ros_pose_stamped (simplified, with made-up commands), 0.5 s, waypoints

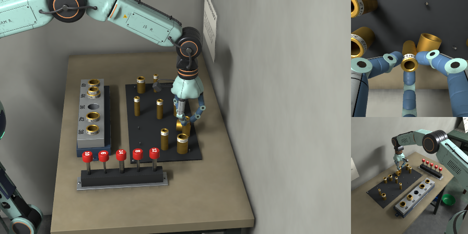R 636 168 65, 0 0 -100, 14 99 0, 20, tips 0 -18 147, 16 9 147, -14 8 146. Base. Camera 1002 -1280 1028, -22 81 -54, 96 27 1
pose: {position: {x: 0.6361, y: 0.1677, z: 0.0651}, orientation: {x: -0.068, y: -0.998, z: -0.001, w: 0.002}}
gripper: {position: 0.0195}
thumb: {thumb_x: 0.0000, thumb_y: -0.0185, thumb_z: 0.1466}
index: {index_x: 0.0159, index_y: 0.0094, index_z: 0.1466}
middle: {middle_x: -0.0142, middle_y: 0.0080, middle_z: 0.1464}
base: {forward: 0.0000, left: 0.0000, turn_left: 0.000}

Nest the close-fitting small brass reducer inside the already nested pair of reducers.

pose: {position: {x: 0.6251, y: 0.1701, z: 0.1444}, orientation: {x: -0.068, y: -0.998, z: -0.001, w: 0.001}}
gripper: {position: 0.0046}
thumb: {thumb_x: 0.0000, thumb_y: -0.0123, thumb_z: 0.1440}
index: {index_x: 0.0074, index_y: 0.0044, index_z: 0.1421}
middle: {middle_x: -0.0073, middle_y: 0.0038, middle_z: 0.1426}
